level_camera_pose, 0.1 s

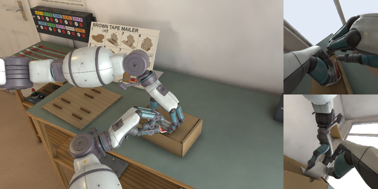R 19 564 593, 86 44 26, 41 -90 17, 10, tips 21 36 154, 23 80 155, 8 54 93. L 48 615 646, 1 100 1, -85 0 52, 30, tips 21 -33 153, 30 -83 155, 6 -83 154. Base. Camera 710, -4 59 81, 100 6 0
R505641398586544526541410517010t500500500i500500500m500500500 L512654412501600501415500552030t500500500i500500500m500500500 B500500500

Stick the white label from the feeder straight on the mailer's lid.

R506638399587542526539409517010t500501500 L512657412501600500415501552030t502499500i499500500m499500500
